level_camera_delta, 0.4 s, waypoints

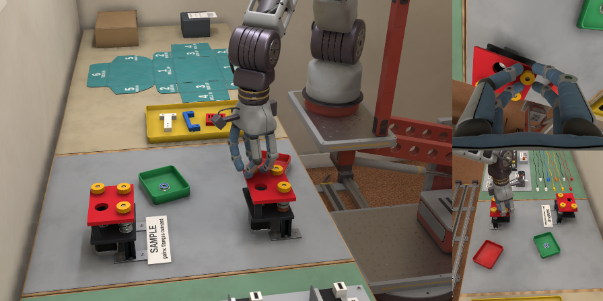R 53 582 957, 0 100 1, -53 0 85, 13, tips 19 -14 147, 18 15 146, -18 15 147, -18 -15 147. Camera 1502, 0 50 87, 100 0 0

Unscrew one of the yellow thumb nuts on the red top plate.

R499500500500590501490t500505500i500495500m500495500r500505500
